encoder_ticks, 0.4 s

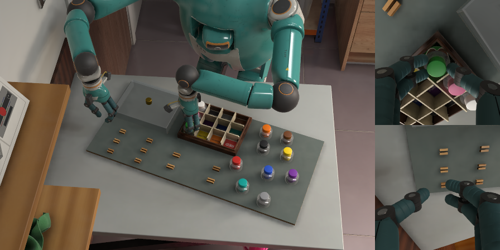R joints 104 55 -61 76 93 -97 -48, 596 -180 145, -1 8 -100, -5 100 8, 21, tips 0 -20 145, 12 19 146, -12 18 146. L joints 97 46 -64 108 -95 95 -50, 451 58 65, 0 0 -100, -66 -75 0, 25, tips 0 22 146, 12 -21 147, -12 -20 147. Torso joints 408. Base. Camera 1479 630 1577, -53 -30 -79, -45 89 -3
3232,2675,1352,2916,3105,940,1499,21,0,-20,145,12,19,146,-12,18,146,3157,2574,1317,3278,965,3134,1484,25,0,22,146,12,-21,147,-12,-20,147,408,0,0,2048

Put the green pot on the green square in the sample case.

3233,2674,1352,2916,3105,940,1500,22,0,-21,145,12,19,146,-12,19,146,3167,2632,1350,3317,1009,3157,1474,44,0,31,146,12,-29,147,-12,-30,147,408,0,0,2048
